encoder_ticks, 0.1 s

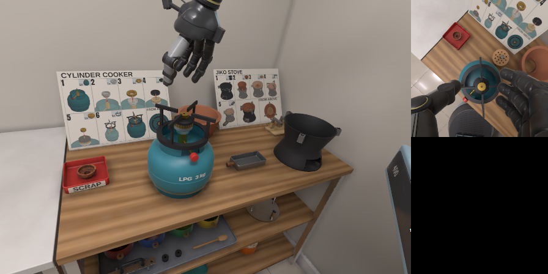R joints -33 19 -38 113 25 34 65, 715 13 380, 34 2 -94, 9 -100 1, 69, tips 0 -47 176, 30 45 178, 0 45 178, -30 45 178. Torso joints 569. Camera 363 493 552, 39 -76 -52, -85 -52 11
1678,2265,1618,3338,2327,2431,2783,69,0,-47,176,30,45,178,0,45,178,-30,45,178,569

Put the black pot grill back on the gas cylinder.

1640,2221,1589,3360,2278,2448,2824,70,0,-48,176,30,46,178,0,46,178,-30,46,178,569
